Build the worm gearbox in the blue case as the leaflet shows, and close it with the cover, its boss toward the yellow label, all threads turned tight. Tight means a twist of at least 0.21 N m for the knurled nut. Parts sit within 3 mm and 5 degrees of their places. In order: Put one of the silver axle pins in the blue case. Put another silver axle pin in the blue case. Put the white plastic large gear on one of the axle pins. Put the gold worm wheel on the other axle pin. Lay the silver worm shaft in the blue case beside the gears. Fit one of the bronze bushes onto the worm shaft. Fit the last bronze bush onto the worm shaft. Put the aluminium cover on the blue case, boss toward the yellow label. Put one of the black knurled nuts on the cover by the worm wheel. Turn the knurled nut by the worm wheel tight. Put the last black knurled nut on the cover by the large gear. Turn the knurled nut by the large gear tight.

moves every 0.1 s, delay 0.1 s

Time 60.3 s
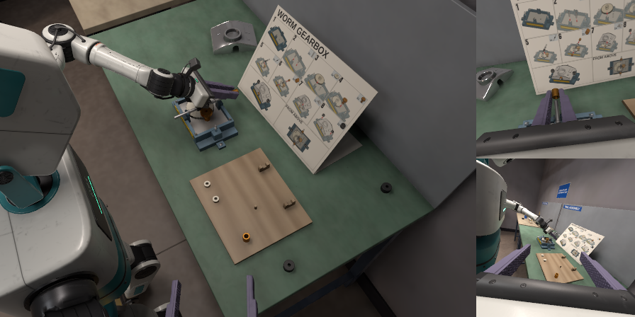C557 R482675297500512599599486502128e425714217 L491719455572557538547500412019e373668456

hold
L497500498
L494500497
L493500497
L494500497
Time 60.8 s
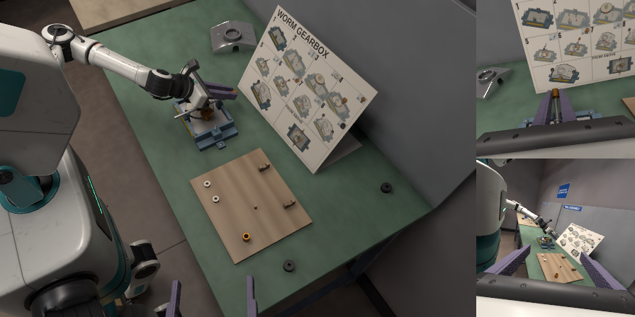C557 R482675297500512599599486502128e425714217 L489719455572557538547500412019e372668456

L495500497
L494500497
L491500496
L490500495
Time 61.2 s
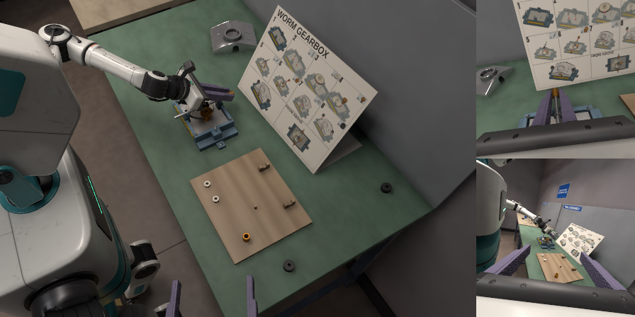C557 R482675297500512599599486502128e425714217 L487719453572557538547500412019e370668456

L494500496
hold
hold
L500500500500500500510
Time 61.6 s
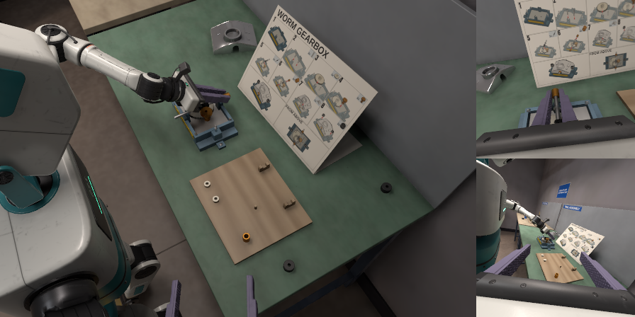C557 R482675297500512599599486502128e425714217 L484719452572558538547500412019e367668456

hold
hold
hold
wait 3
L504500502
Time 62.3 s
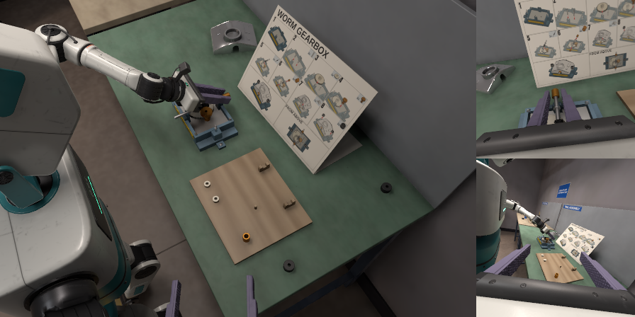C557 R482675297500512599599486502128e425714217 L484719452572557538547500412029e367668456

L508500504
L509500505
L508500504
L505500503
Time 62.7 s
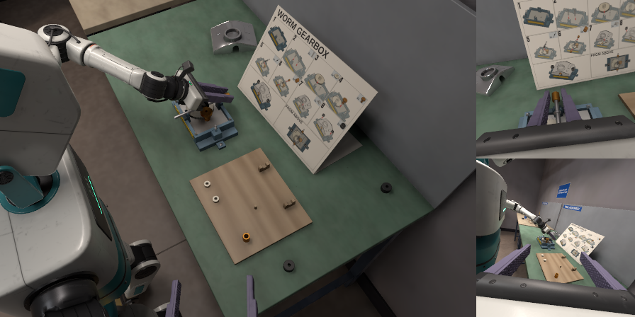C557 R482675297500512599599486502128e425714217 L487719453572558538547500412029e370668456

hold
hold
L500500500500500500471
hold
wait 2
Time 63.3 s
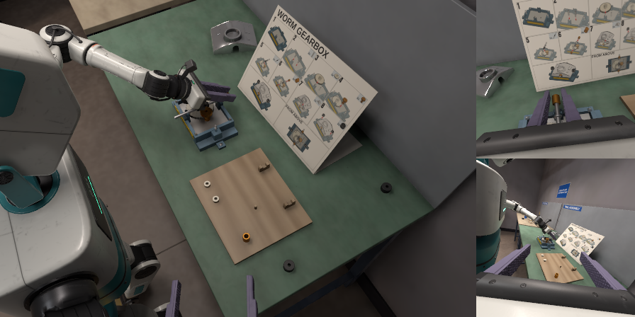C557 R482675297500512599599486502128e425714217 L488719454572558538547500412029e371668456

hold
hold
hold
L496500498
L493500496e496497500
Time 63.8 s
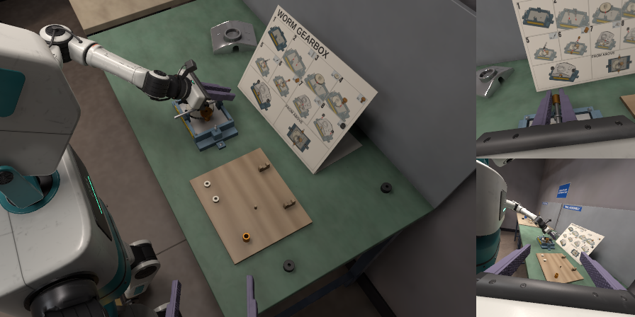C557 R482675297500512599599486502128e425714217 L488719454572558538547500412019e371668456

L492500496e496495500
L493500496e495498500
L494500497
L495500498
